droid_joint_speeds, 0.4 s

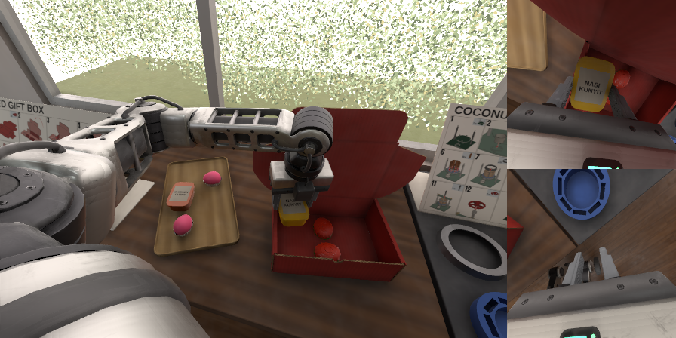R joints 102 64 -111 129 -102 75 -114, 372 -236 148, 18 0 -98, 0 -100 0, 31. L joints 67 50 -72 116 -113 99 -72, 415 215 126, 12 12 -99, 72 -69 0, 65. Torso joints 371. Base. Head 42 40. Camera 104 56 514, 57 51 -65, 66 -75 0

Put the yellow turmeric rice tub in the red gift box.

[0.00, 0.00, 0.00, 0.00, 0.00, 0.00, 0.00, 0.72, 0.18, -0.75, -0.10, -0.74, -0.07, 0.00, -0.25, 0.47, 0.000, 0.000, 0.000, 0.000, 0.00, 0.00]
